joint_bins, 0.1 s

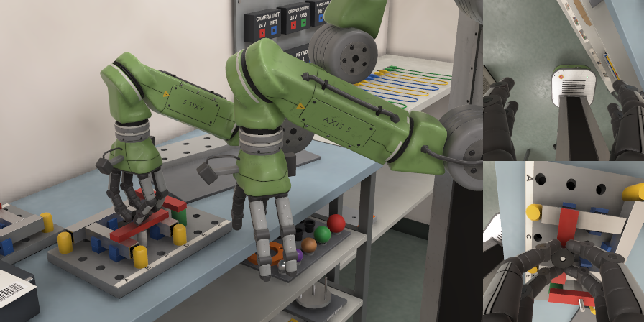R joints -4 13 18 87 104 165 152, 525 -171 91, 0 -1 -100, 72 -70 1, 5, tips 20 -10 145, 18 11 145, -18 7 144, -18 -8 144. L joints -17 -48 90 75 111 158 -142, 373 109 154, 0 0 -100, 0 -100 0, 126, tips 18 74 147, 18 -74 147, -18 -74 147, -18 74 147. Torso joints 781. Base. Camera 603 869 606, -24 -90 -38, -96 26 -2

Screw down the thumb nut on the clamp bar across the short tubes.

128 128 128 128 128 128 128 6 128 128 128 128 128 128 128 129 129 128 127 129 128 128 128 128 128 128 128 255 128 128 128 128 128 128 128 128 128 128 128 128 128 128 128 128
